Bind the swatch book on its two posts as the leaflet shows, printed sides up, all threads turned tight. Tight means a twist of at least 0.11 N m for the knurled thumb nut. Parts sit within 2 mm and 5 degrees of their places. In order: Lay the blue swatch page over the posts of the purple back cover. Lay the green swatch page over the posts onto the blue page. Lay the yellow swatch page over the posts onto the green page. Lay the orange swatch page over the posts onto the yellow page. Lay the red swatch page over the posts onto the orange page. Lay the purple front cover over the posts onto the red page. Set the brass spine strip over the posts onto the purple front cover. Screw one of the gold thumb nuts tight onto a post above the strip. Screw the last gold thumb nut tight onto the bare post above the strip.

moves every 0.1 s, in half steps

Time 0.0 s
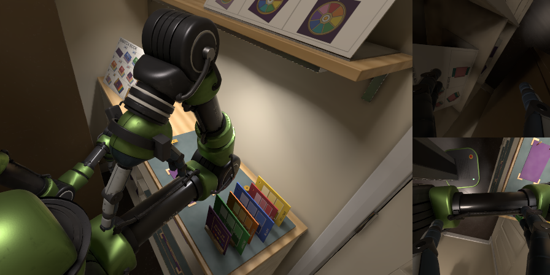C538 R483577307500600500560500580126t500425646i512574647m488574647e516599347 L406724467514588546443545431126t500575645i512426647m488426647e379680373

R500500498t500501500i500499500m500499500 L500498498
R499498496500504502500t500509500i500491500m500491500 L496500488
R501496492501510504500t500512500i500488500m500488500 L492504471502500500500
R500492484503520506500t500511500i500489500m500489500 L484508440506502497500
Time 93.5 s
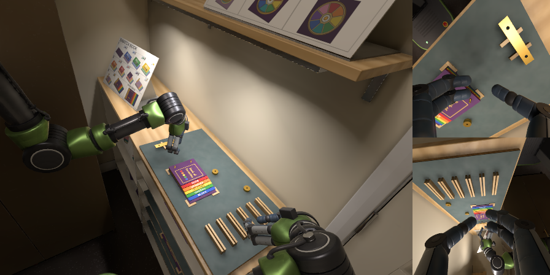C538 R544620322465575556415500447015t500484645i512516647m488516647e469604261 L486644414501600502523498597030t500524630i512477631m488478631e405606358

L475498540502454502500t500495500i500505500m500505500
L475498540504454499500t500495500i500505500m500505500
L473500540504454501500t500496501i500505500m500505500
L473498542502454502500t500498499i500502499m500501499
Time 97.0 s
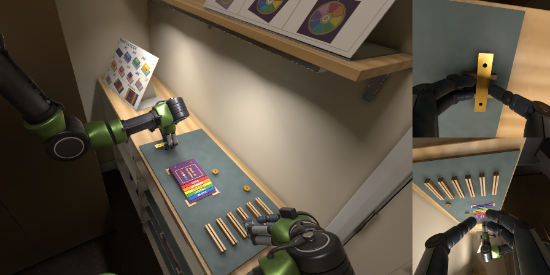C538 R544620322465575556415500447015t500484645i512516647m488516647e469604261 L473658434497600505446494584019t500519629i512483630m488482631e413603367

Li500499501
hold
Lt500496500i500503501m500504500
Lt500495500i500505500m500505500
Lm500505500
Lt500495500i500505500m500505500
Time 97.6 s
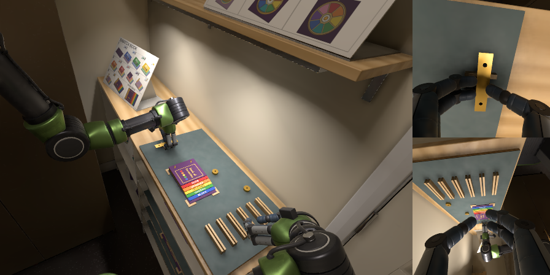C538 R544620322465575556415500447015t500484645i512516647m488516647e469604261 L473657434497600505446494584013t500515629i512486631m488485631e413603367

Lt500495500i500505500m500505500
Lt500499500i500501500m500501500
Lt500498498i500502498m500502498
Lt500496496i500504497m500504497
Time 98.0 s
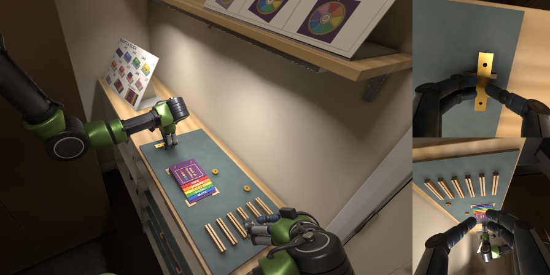C538 R544620322465575556415500447015t500484645i512516647m488516647e469604261 L473657434497600505446494584010t500514630i512487632m488487632e413603367

Lt500494496m500505497
hold
L498496498
L500484498
L503470492
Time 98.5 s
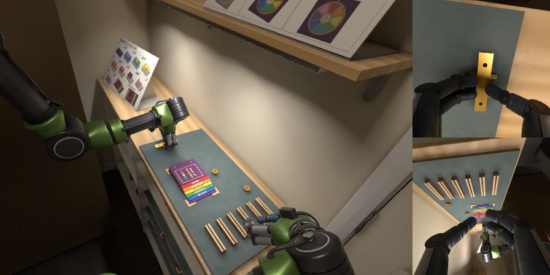C538 R544620322465575556415500447015t500484645i512516647m488516647e469604261 L473657434497600505446494584010t500514629i512487631m488487631e413603367

L514456472
L529452448
L546464421
L558480404502500500500
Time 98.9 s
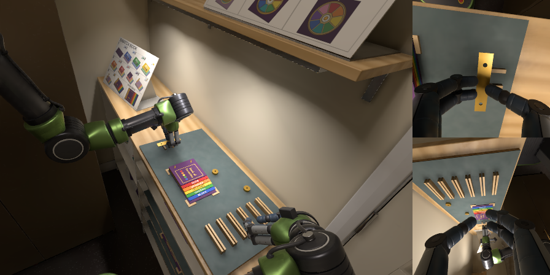C538 R544620322465575556415500447015t500484645i512516647m488516647e469604261 L477650426497600505446494584010t500514629i512487631m488487631e414603365

L563494395
L561498395
L551498413
L536498435
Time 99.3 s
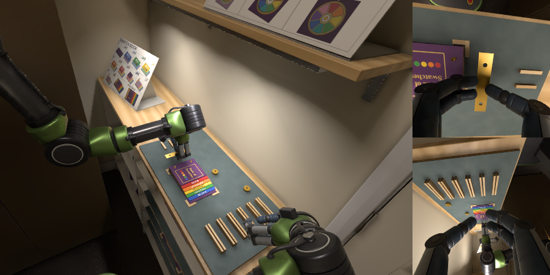C538 R544620322465575556415500447015t500484645i512516647m488516647e469604261 L488649409497600506446493584010t500514629i512487631m488487631e419603361

L520498465
L506498485
hold
hold
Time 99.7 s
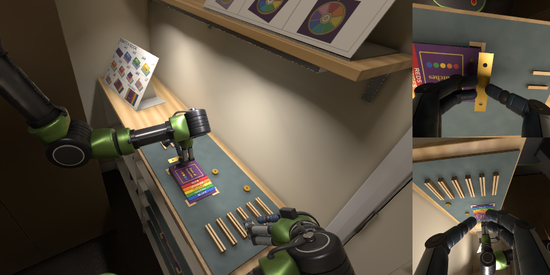C538 R544620322465575556415500447015t500484645i512516647m488516647e469604261 L491649404497600506446493584010t500514629i512487631m488487631e420602360

hold
hold
L501502496
L505506489
L510510483502500498500
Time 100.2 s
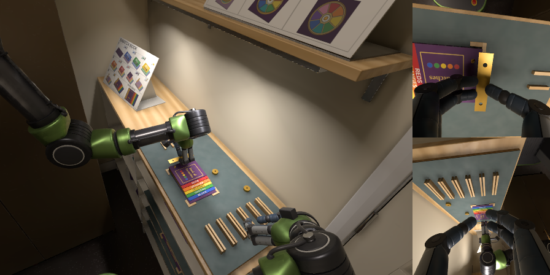C538 R544620322465575556415500447015t500484645i512516647m488516647e469604261 L491649404497600506446493584010t500514629i512487631m488487631e420602360

L513512478
L512510480502500498500
L506506487502500498500
L501506494
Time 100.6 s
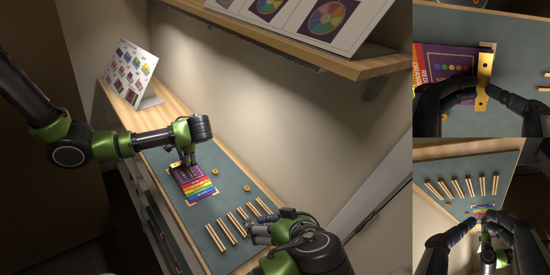C538 R544620322465575556415500447015t500484645i512516647m488516647e469604261 L494651401498600507446493584010t500514629i512487631m488487631e421602359

L498508498
L498512500
L498514500
L498514500
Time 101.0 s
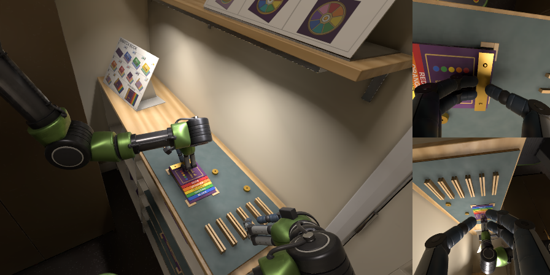C538 R544620322465575556415500447015t500484645i512516647m488516647e469604261 L494653400498600507446493584010t500514629i512487631m488487631e421602359

hold
L498504500
hold
hold
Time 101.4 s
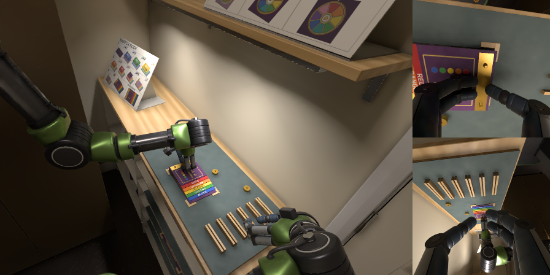C538 R544620322465575556415500447015t500484645i512516647m488516647e469604261 L494654400498600507446493584010t500515629i512487630m488487631e421602359

Lt500497498i500502499m500502499
Lt500499500i500500501m500500501
Lt500502500i500498500m500498500
L498502500t500503500i500497500m500497500
Lt500505500i500495500m500495500
Lt500509500i500490500m500490500
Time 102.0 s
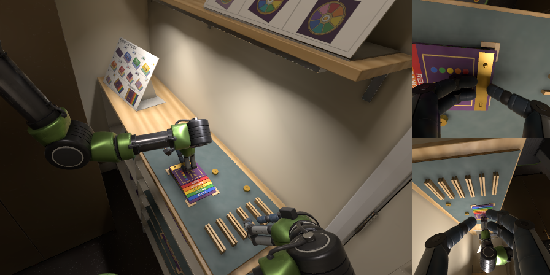C538 R544620322465575556415500447015t500484645i512516647m488516647e469604261 L494654400498600507446493584014t500517629i512486630m488486630e421602359

Lt500510500i500489501m500488500
Li500489501m500489500
Lt500502500i500491502m500492501
Lt500499500m500495501
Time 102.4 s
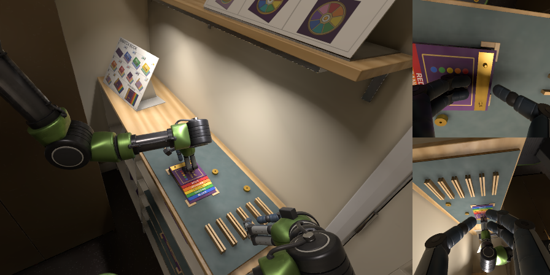C538 R544620322465575556415500447015t500484645i512516647m488516647e469604261 L494654400498600507446493584034t500526629i512476629m488474630e421602359

hold
hold
L498496498i500497502m500499501
L498486498i500498502m500500501
L498470498i500499502m500502501
